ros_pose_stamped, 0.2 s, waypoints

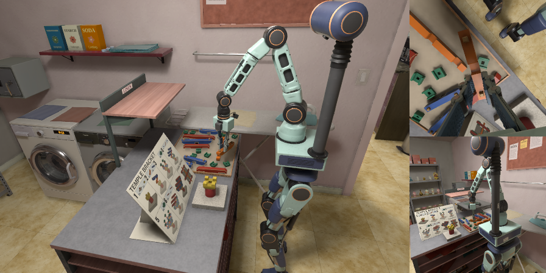R 376 57 129, 1 -1 -100, -90 45 -1, 19. Base. Camera 182 1160 844, 22 -84 -50, -97 -24 -3
pose: {position: {x: 0.3764, y: 0.0571, z: 0.1286}, orientation: {x: -0.527, y: 0.850, z: -0.006, w: 0.002}}
gripper: {position: 0.0188}
base: {forward: 0.0000, left: 0.0000, turn_left: 0.000}

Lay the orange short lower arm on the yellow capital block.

pose: {position: {x: 0.3981, y: 0.1760, z: 0.1575}, orientation: {x: -0.311, y: 0.950, z: -0.001, w: 0.002}}
gripper: {position: 0.0099}
